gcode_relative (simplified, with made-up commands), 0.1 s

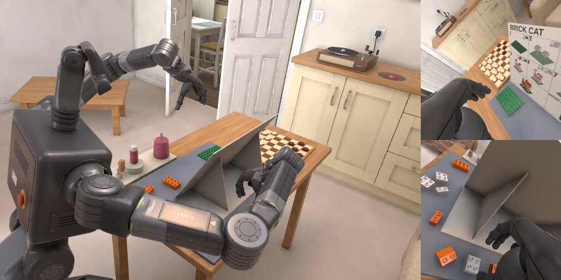R 558 -246 106, 0 0 -100, -2 100 0, 46, tips 15 16 124, 24 77 126, 6 78 125, -10 40 66, -21 39 59. L 558 101 308, 0 0 -100, -100 0 0, 96, tips 15 12 123, 21 -106 124, 4 -106 125, -13 -107 122, -28 -104 102. Base. Camera -102 -798 785, 57 66 -49, 79 -61 8

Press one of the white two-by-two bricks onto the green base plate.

T1 G91 G1 X1.2 Y-0.3 Z-7.6 A0.0 B0.0 C2.0 S45.8
